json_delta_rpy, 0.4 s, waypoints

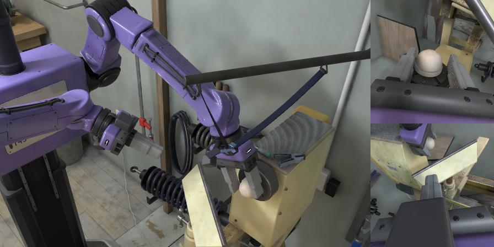R 462 131 1204, 79 46 -42, 50 -87 0, 0. L 644 243 1131, 43 5 -90, -90 0 -43, 59. Camera 946 -262 1739, -57 57 -59, 71 70 0

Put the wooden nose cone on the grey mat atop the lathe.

{"right": {"position": {"x": -1.1, "y": 0.2, "z": 0.4}, "rotation": {"roll": 0.0, "pitch": -0.1, "yaw": 0.0}}, "left": {"position": {"x": -5.0, "y": 0.1, "z": 3.6}, "rotation": {"roll": 0.0, "pitch": 0.3, "yaw": 0.1}, "grip": 0.61}}
